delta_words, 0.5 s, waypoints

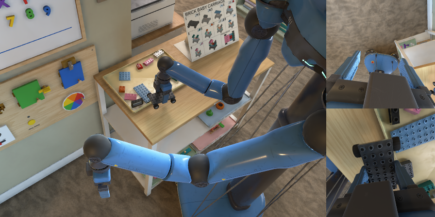R 80 1074 898, 0 100 1, -44 -1 90, 63. L -125 894 363, 0 100 0, -16 0 99, 94. Base. Camera 1155, 7 79 60, 100 -8 0

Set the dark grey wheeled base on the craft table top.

R left 6 down 49 near 47 tipnear 1 ccw 13 close 10 L right 0 B500500500
